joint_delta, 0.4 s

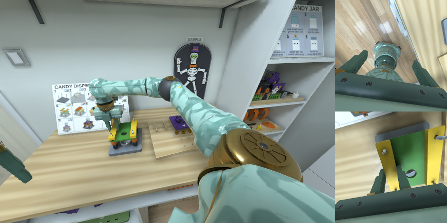R joints 109 42 -101 72 131 -105 111, 601 -317 105, -1 0 -100, -75 -66 1, 27. L joints 140 15 -100 98 161 -105 111, 412 18 285, 0 0 -100, 0 -100 0, 110. Torso joints 262. Base. Head -60 32. Camera 144 -78 479, 43 -73 -53, -86 -51 0

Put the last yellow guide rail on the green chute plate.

R493500501501492508497515 B500500500
